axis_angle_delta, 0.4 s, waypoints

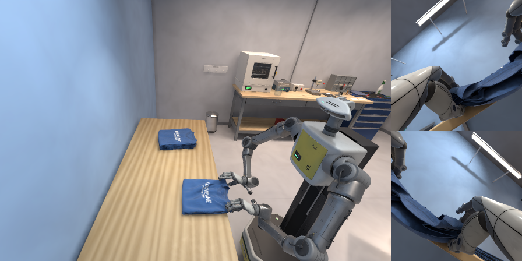R 554 -108 24, 91 0 -42, 42 0 91, 53, tips 14 21 134, 25 112 135, 6 68 135, -11 71 132. L 554 100 23, 91 1 -42, -42 0 -91, 22, tips 15 -29 134, 25 -66 136, 6 -68 135, -11 -68 131. Base. Camera 866 780 963, -9 -86 -50, -100 6 7

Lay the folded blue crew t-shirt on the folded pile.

right position: -0.2 0.1 0.2; gripper: 4.4; thumb: 0.1 0.5 0.0; index: 0.0 0.0 0.0; middle: 0.0 -0.9 0.0; ring: 0.0 -1.0 0.0
left position: -0.2 0.1 0.2; gripper: 0.0; thumb: 0.1 -0.9 0.0; index: 0.0 1.1 0.0; middle: 0.0 0.8 0.0; ring: 0.0 0.8 0.0
base: 0.0 0.0 0.0
